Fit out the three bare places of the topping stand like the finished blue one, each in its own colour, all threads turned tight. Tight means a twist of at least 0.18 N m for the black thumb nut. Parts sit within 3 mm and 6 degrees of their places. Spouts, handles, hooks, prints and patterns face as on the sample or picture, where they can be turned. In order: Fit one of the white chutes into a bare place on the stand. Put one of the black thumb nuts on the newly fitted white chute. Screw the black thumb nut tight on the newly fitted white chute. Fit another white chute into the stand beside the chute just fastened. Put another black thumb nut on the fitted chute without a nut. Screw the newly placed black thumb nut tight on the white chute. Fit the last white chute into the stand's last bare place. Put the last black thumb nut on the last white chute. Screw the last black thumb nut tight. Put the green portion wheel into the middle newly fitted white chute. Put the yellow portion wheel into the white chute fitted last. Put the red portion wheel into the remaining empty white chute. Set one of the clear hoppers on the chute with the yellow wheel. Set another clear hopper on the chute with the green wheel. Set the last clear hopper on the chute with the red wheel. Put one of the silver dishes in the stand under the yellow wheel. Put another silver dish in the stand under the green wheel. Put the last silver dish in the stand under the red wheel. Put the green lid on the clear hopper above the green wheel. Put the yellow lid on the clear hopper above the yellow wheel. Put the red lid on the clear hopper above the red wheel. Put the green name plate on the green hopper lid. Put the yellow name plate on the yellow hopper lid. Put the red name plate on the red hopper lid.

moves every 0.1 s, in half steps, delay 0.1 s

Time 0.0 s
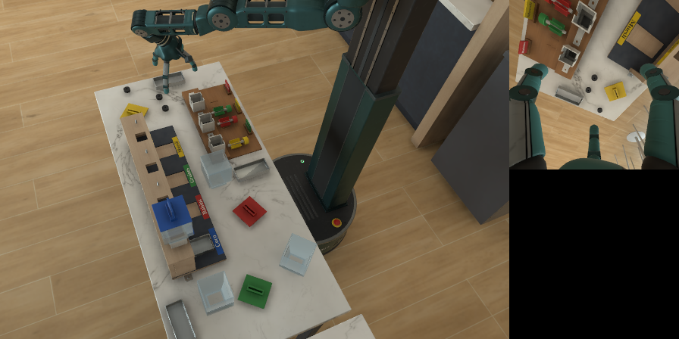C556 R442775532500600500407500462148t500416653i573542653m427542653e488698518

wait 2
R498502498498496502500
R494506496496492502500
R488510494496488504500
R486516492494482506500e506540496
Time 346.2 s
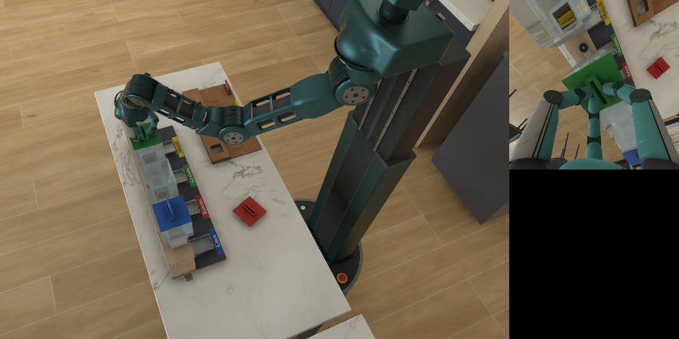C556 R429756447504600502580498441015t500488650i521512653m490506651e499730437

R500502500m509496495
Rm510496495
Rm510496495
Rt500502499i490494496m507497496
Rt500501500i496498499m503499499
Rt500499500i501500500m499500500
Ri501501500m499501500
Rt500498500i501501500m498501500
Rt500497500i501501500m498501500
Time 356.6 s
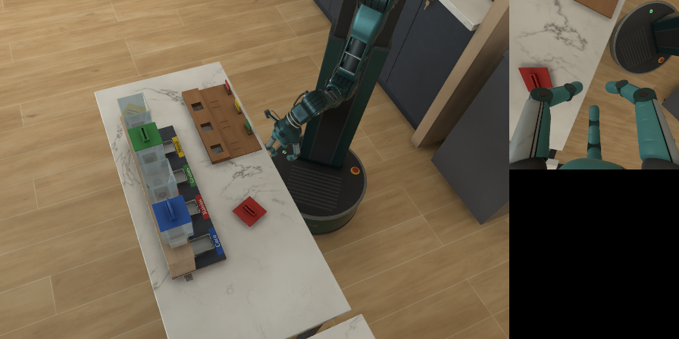C556 R537797470500600500598500519042t500471653i525515653m474515652e593767519

R500502500 B500500437
B500500431
B500500425
B500500422
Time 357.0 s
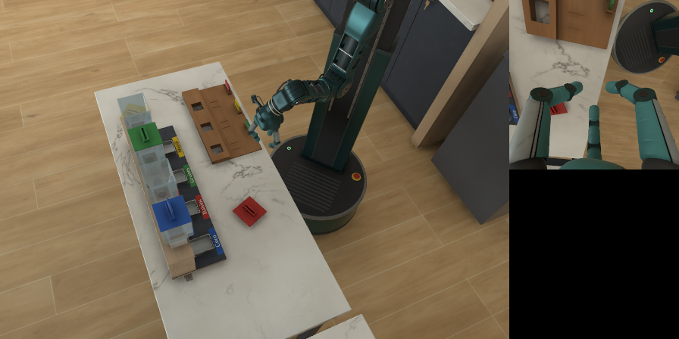C556 R524797484500600500600500501042t500471653i525515653m474515652e587767523

B500500419
B500500418
B500500418
B500500419
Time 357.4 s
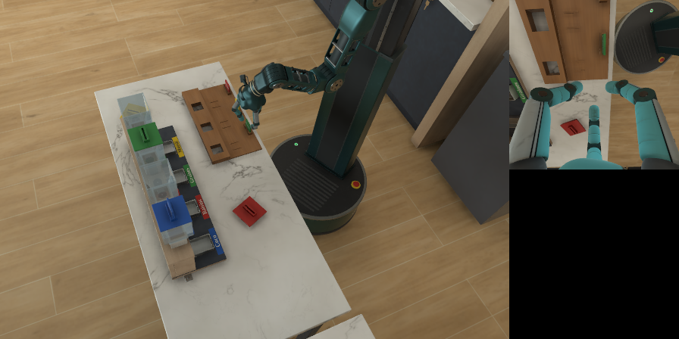C556 R510797506500600500597500477042t500471653i525515653m474515652e581767529

B500500421
B500500425
B500500431
B500500437
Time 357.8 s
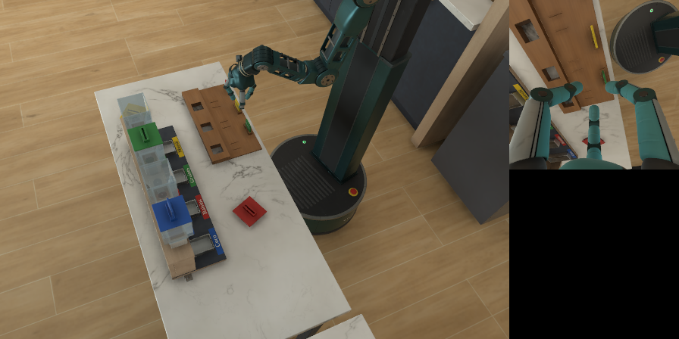C556 R503797529500600500590500456042t500471653i525515653m474515652e577767535

B500500444
B500500452
B500500461
B500500471
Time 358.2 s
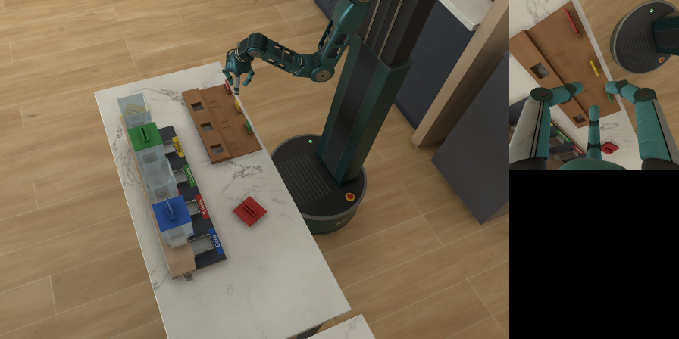C556 R501797546500600500582500442042t500471653i525515653m474515652e575767540

R500500498 B500500480
B500500490
hold
hold
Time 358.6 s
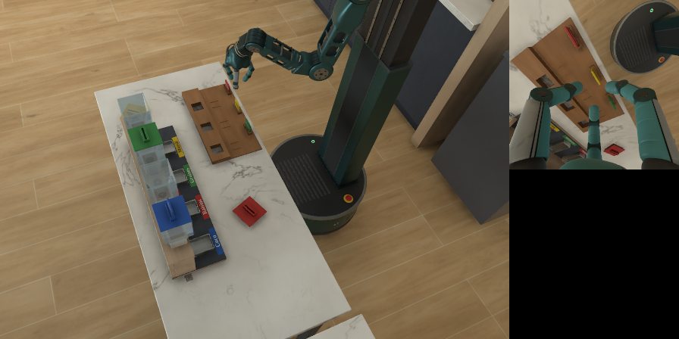C556 R501797549500600500580500440042t500471653i525515653m474515652e575767541

R496504506500512500500t500502500i498499500 B500500500
R494510512500524500500t500502499i497498499m501499500
R488514520500538500500t500506498i493496497m505497498
R486518526500550500500t500501500i499499500m500500501
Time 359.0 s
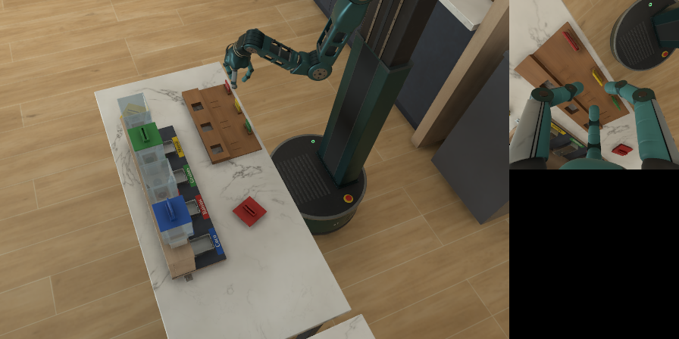C556 R500799551500600500569500428037t500473652i522513652m475514652e573766541

R484522528500556500500i501501501m501499501
R482524530500560500500i503502501
R482522532502562500500t500499500
R482522530502560500500t500499500
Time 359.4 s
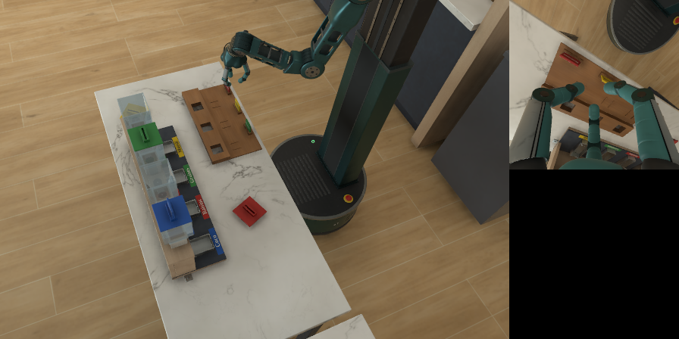C556 R496804558500600500532500405038t500473653i523513652m476514653e565764542

R482522530500560500500
R482522530500560500500
R482522530502560500500
R482522530502560500500
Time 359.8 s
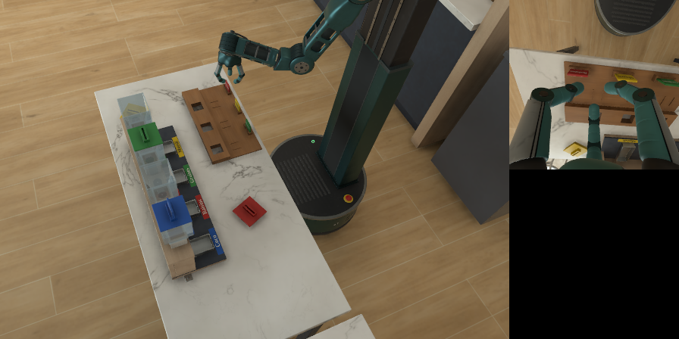C556 R492809564501600500488500401038t500473652i524514652m476514653e555761544

R482522530500560500500
R482522530500560502500
R482522530500558502500
R484520528500554500500
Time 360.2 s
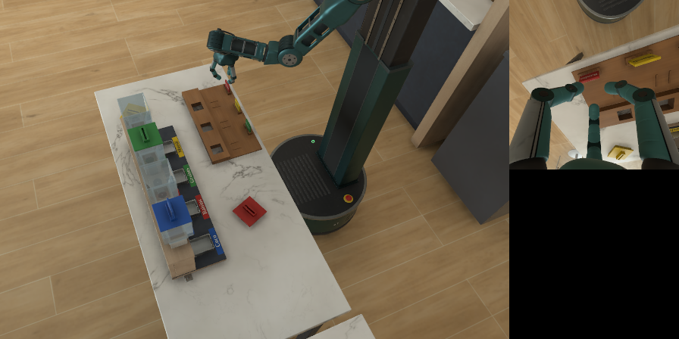C556 R488814570500600500447500415038t500473652i524514652m476514653e544755548

R488514522500542500500
R492510514500528500500
R496504506500514500500
R500500502500506500500
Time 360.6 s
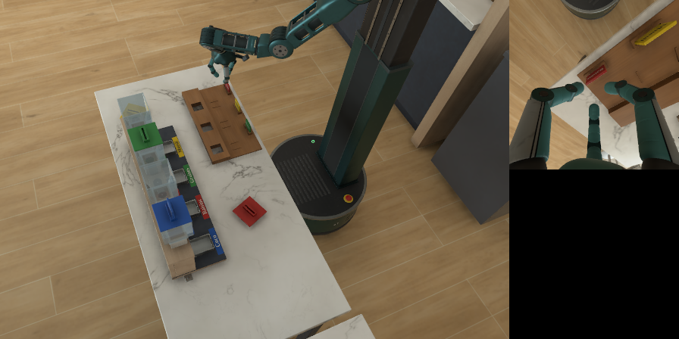C556 R486816574500600500429500430038t500473652i524514652m476514653e538750551

hold
hold
hold
B505500500
B514500500
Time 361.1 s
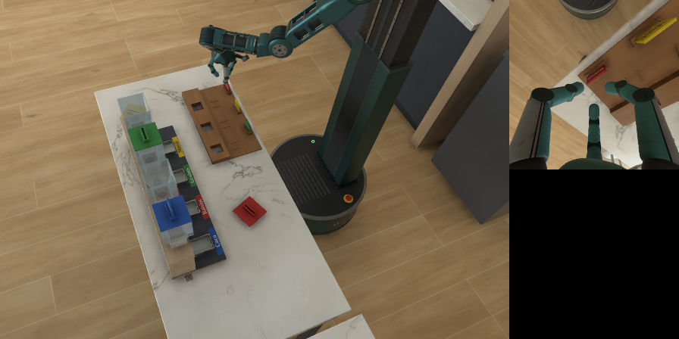C556 R486816574500600500428500430038t500473652i524514652m476514653e538750551

B525500500
B534500500
B543500500
B550500500
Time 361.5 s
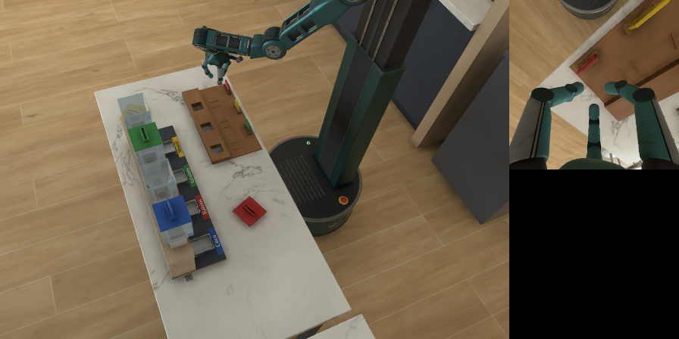C556 R474816568500600500428500430038t500473652i524514652m476514653e525750545

B557500500
B563500500
B567500500
B569500500
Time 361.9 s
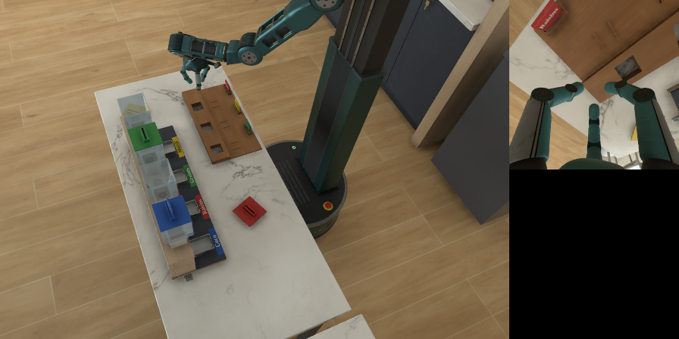C556 R450816558500600500428500430038t500473652i524514652m476514653e501750535

B569500501
R500500500 B569500501
B566500500
B563500500
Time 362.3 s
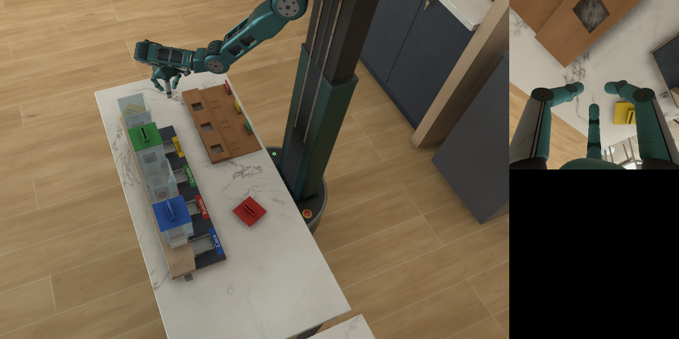C556 R422816546500600500428500430038t500473652i524514652m476514653e474750523

B558500500
B552500500
B544500500
B535500500
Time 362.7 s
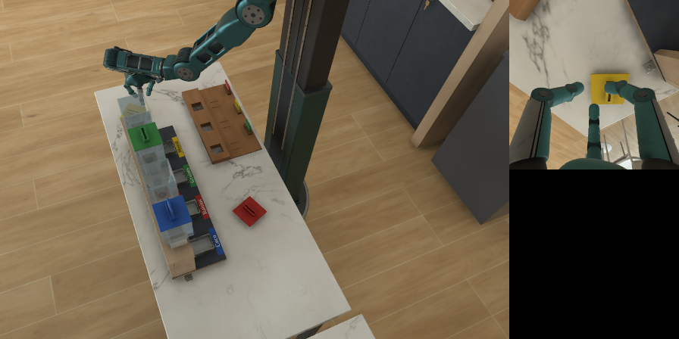C556 R401816537501600500428500430038t500473652i524514652m476514653e453750514

B525500500
B515500500
hold
hold
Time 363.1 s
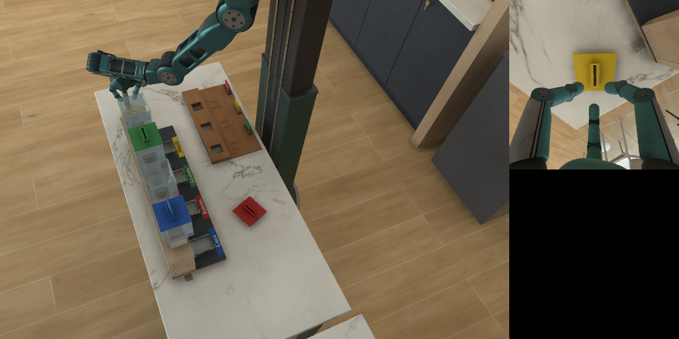C556 R394816534501600500428500430038t500473652i524514652m476514653e446750511

R504500502 B500500500
R502510502
R498520500
R496524500
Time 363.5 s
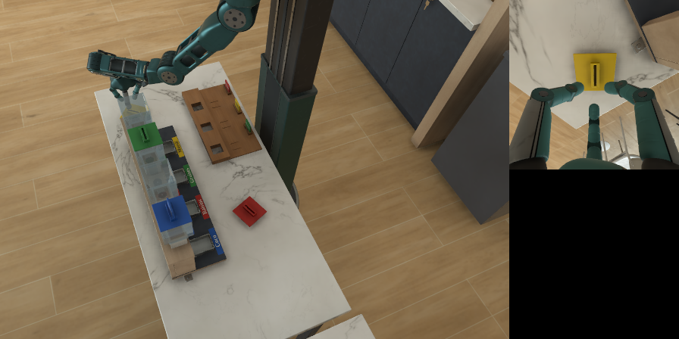C556 R395817535500600500428500430038t500473652i524514652m476514653e446750512

R500520502
R502510502
hold
hold
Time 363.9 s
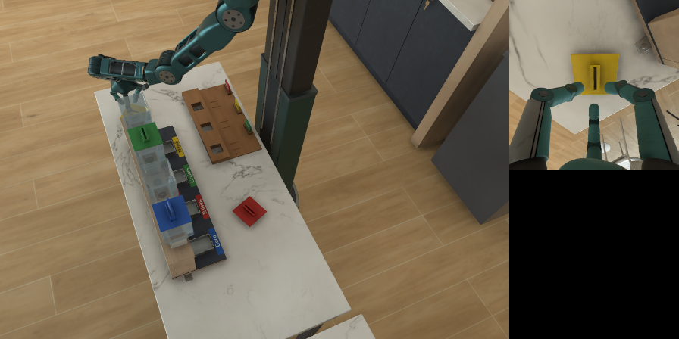C556 R395821535500600500428500430038t500473652i524514652m476514653e446749512

hold
R498516498
R498530496500498502500
R498534498
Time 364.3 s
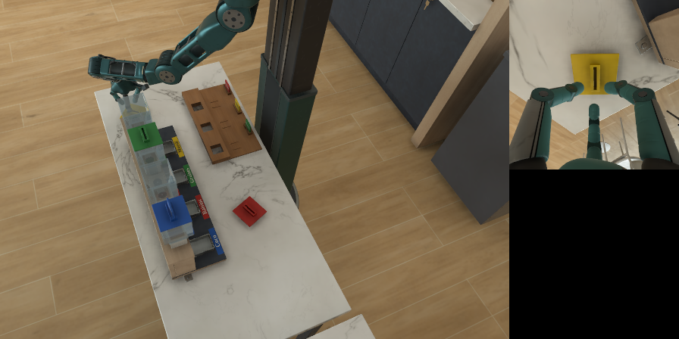C556 R395823535500600500429500430038t500473652i524514652m476514653e445749512

R498530498
R498524500
R500520500
hold
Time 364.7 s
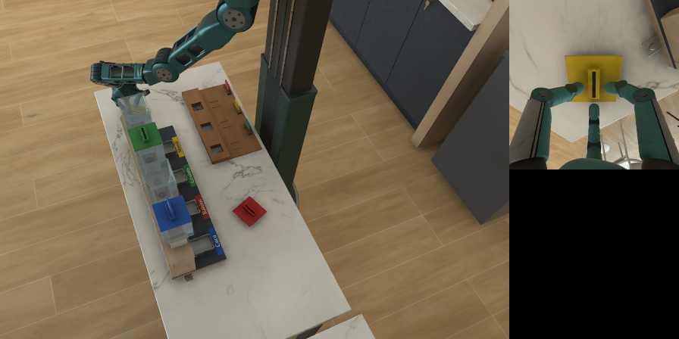C556 R394829534499600500429499429038t500473652i524514652m476514653e442747512

hold
R500500500
hold
hold
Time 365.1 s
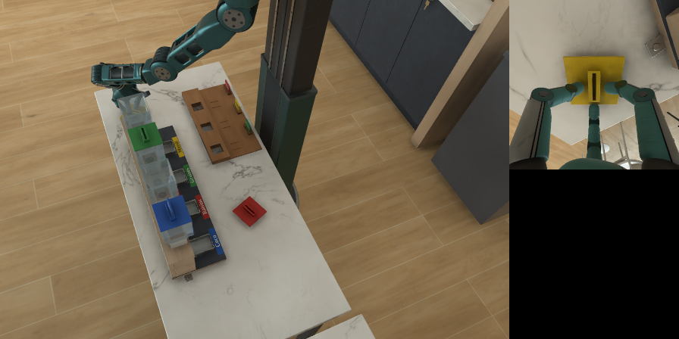C556 R394830534499600500429499430038t500473652i524514652m476514653e442746512

Rt500503500i498499500m503498500
Rt500505500i496498500m505497500
Rt500505500
Rt500505500i496498500m505497500
Rt500505500i496498500m505497500
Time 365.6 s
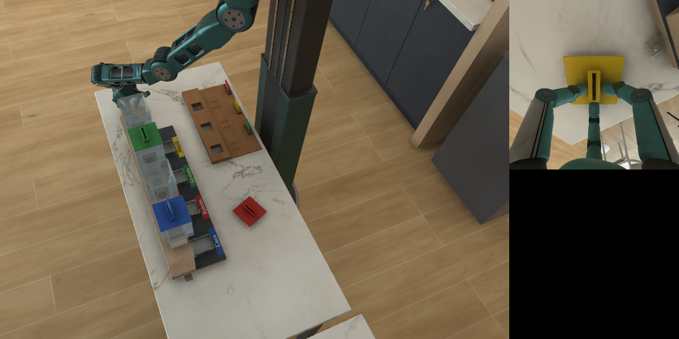C556 R394830534499600500429499429028t500478652i520512652m481511653e442746512

Rt500505500i496498500m505497500
Rt500505500i496498500m505497500
Rt500501500i496498500m503498500
Rt500501500i499500500m502499499
Rt500504498i496497498m506497497
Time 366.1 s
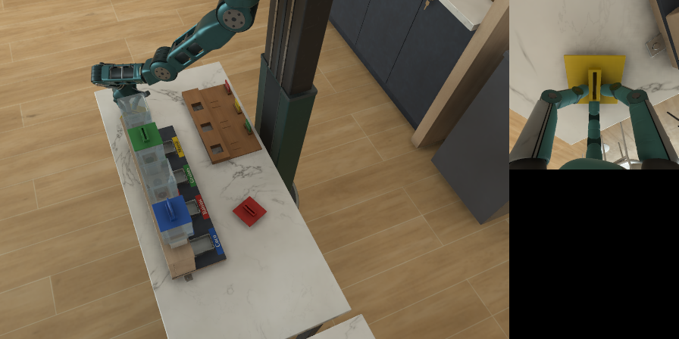C556 R394830534499600500429499429019t500482653i517510653m486508653e442746512

Rt500508496i492495495m510494494
Rt500510495i489494494m512493493
hold
Rm510494495
hold
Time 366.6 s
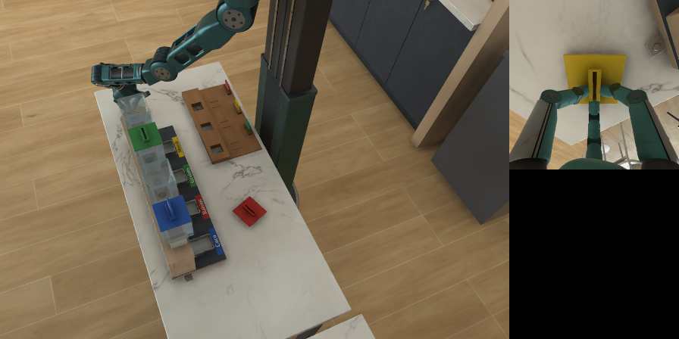C556 R394830534499600500429499429017t500483652i516509652m487508652e442746512

hold
R498482498500494500500
R494460496500486500500
R484434482500470500500
R470416468500454500500
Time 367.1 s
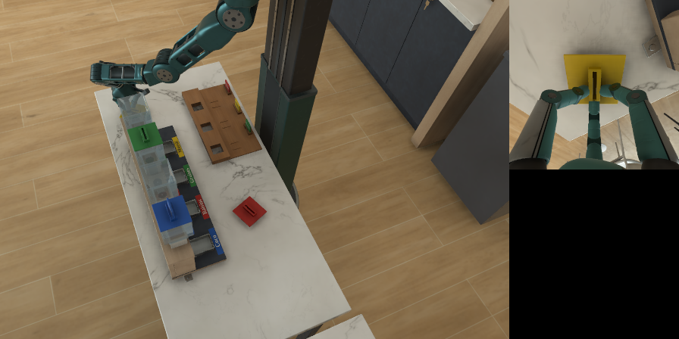C556 R392822533499600500438499422017t500483652i516509652m487508652e446750510

R456412454502446500500
R449416447502444498500
R443420441500442498500
R439424439498442500500
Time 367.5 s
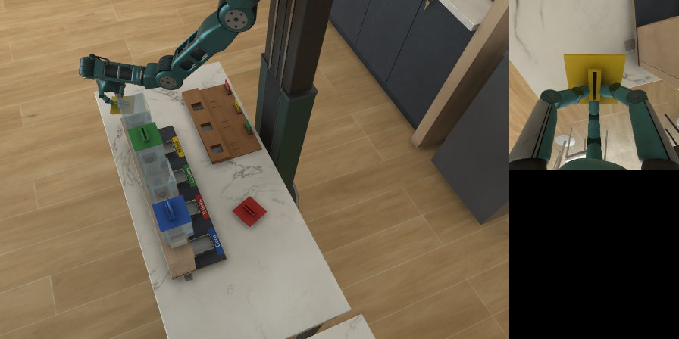C556 R384806524500600500469500405017t500483652i516509652m487508652e444748504

R437428437500442500500
R439428435500442500500
R445428431500442500500
R451428428498444500500
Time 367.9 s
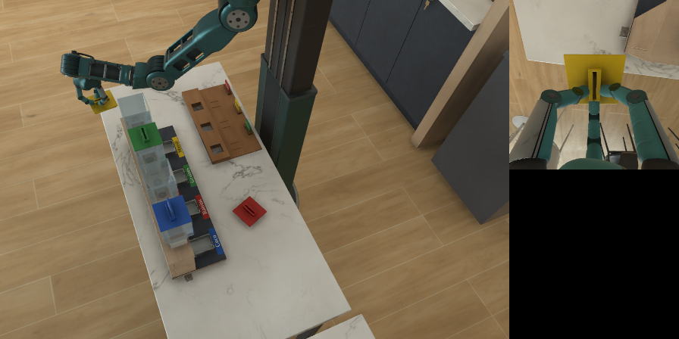C556 R369788508500600500517500401017t500483652i516509652m487508652e437742497

R465428424498444500500
R477426418500442502500
R487428414500442502500i490493494
R493428412500444500500i490493494
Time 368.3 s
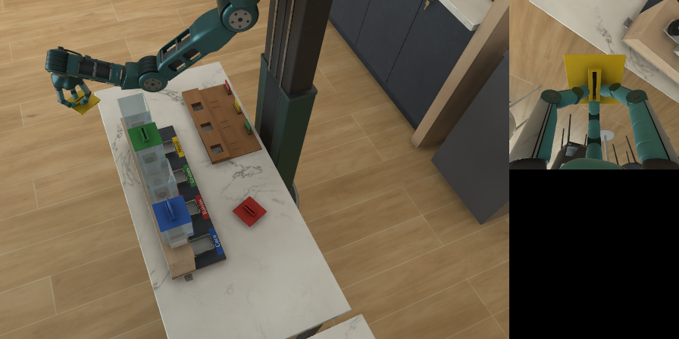C556 R364775493500600500551500414017t500483652i516509652m487508652e434738489

R497428412500444500500i490493495
R499428412498442500500i491493495
R501428412498442500500i491493495
R503428410500442500500i491493495m509494495
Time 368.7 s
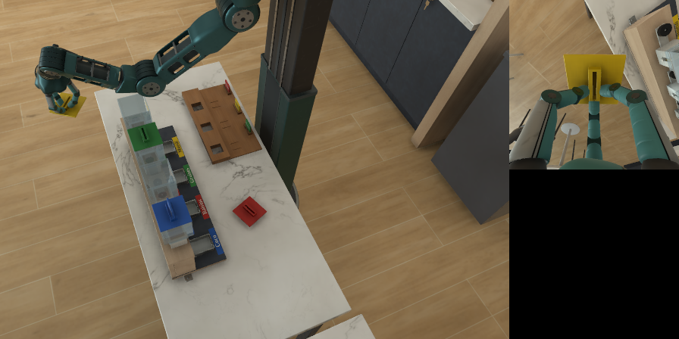C556 R363760474500600500582500443016t500483652i516509652m487508652e433733481

R507432412500444500500i491493495m509494495
R507438420498450500500i491493495m509494495
R505452438498460500500i491493495m509494495
R504466458500472500500i491493495m509494495
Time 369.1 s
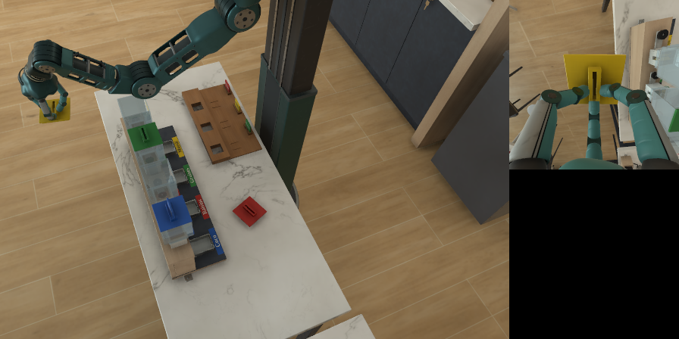C556 R364746456500600500598500479017t500483652i516509652m487508652e431726473

R502482478500486500500i491493495m509494495
Ri491492495m509494495
R500500500498500500500i491492495m509494495
Ri491492495m509494495
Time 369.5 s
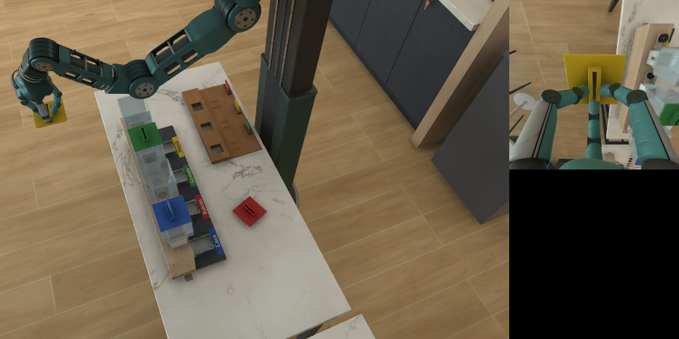C556 R365743452500600500599500488017t500483652i516509652m487508652e430724472

Ri491492495m509494495 B499500500
Ri491492495 B493500500
Ri491492495 B481500500
Ri491492495 B467500500
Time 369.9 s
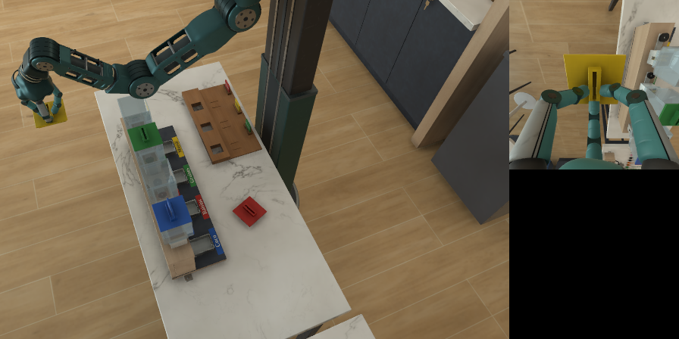C556 R366744453500600500599500488017t500483652i516509652m487508652e434725474

Ri491492495 B455500500
Ri491492495 B446500500
Ri491492495m509494496 B439500500
Ri491492495m509494496 B436500500
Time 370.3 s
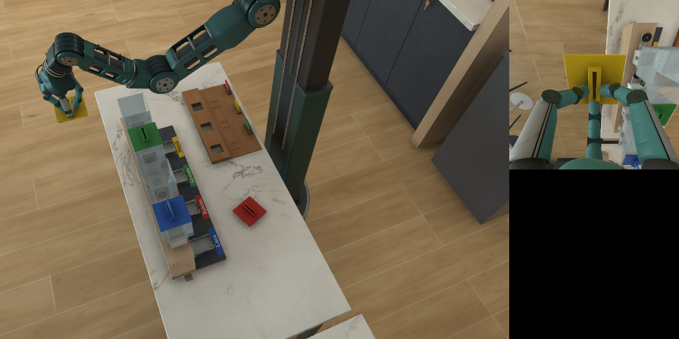C556 R385743461500600499599500488017t500483652i516509652m487508652e454725482

Ri491492495m509494496 B437500500
Ri491492495m509494495 B441500500
Ri491492495m509494495 B447500500
Ri491492495m509494495 B457500500
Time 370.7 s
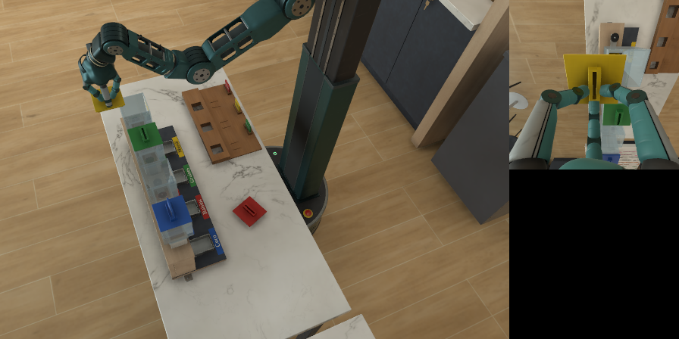C556 R409742471499600499599500488017t500483652i516509652m487508652e477725492

Ri491492495m509494495 B469500500
Ri491492495m509494495 B483500500
Ri491492495m509494495
Ri491492495m509494495
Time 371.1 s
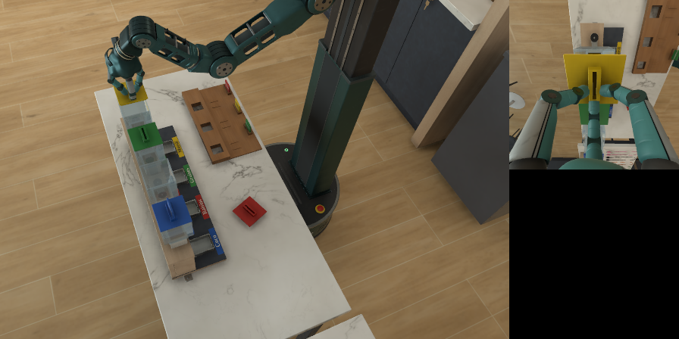C556 R420742476499600499599501488017t500483652i516509652m487508652e485725496

Ri491492495m509494495
Ri491492495m509494495
Ri491491495m509494495
Ri491491495m509494495
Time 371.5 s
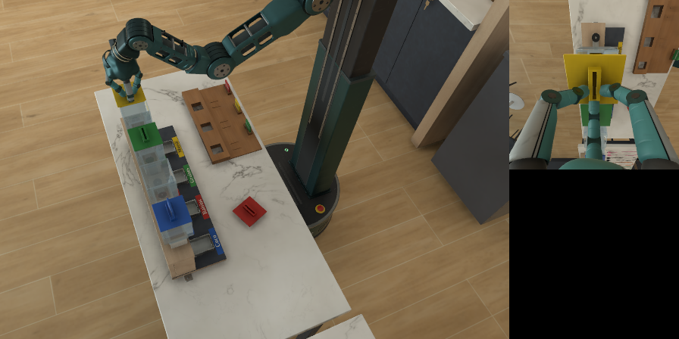C556 R419743475500600499599500488017t500483652i516509652m487508652e485725495

Ri491491495m509494495
Ri491491494m509494495
Ri491491494m509494495
Ri491491494m509494495
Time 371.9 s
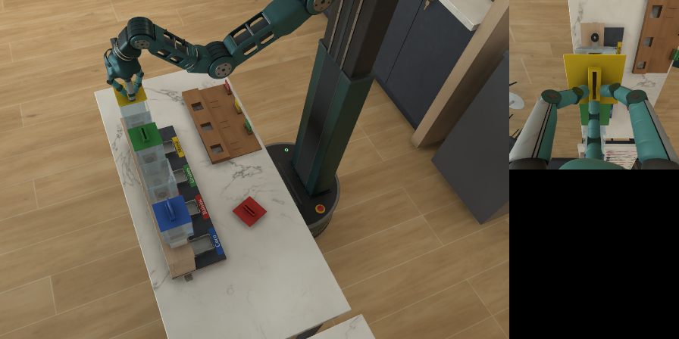C556 R419743476500600499599500488016t500483652i516509652m487508652e485725496

Ri491491495m509494495
R504510502i491491495m509494495
R502524504i491491495m508494495
R502534504i491491494m508494495
